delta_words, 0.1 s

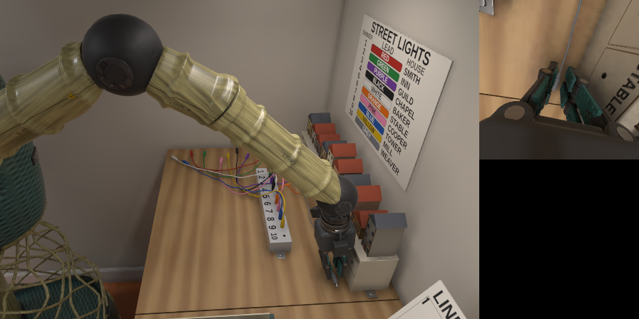R 238 684 557, 14 99 3, 99 -14 9, 17. Base. Camera 718, 1 55 83, 100 -1 0

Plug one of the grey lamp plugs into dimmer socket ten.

R down 5 tipaway 0 B500500500
